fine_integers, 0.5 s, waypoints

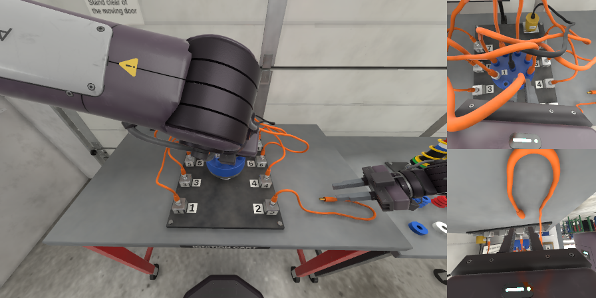R 373 -347 42, 18 81 -56, -98 22 0, 28. L 428 -26 155, 55 -10 -83, -18 -98 0, 13. Base. Head 0 43. Camera 136 -3 440, 73 0 -69, 0 -100 0
37297,-34728,4202,-14173,17683,7607,2782,42753,-2619,15487,29434,-2716,8962,1282,0,0,0,1,7519

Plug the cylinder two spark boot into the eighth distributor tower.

37294,-34303,451,-14248,17635,7655,2782,42791,-2584,14118,29467,-2711,8851,0,-7,10,1,-15,7522
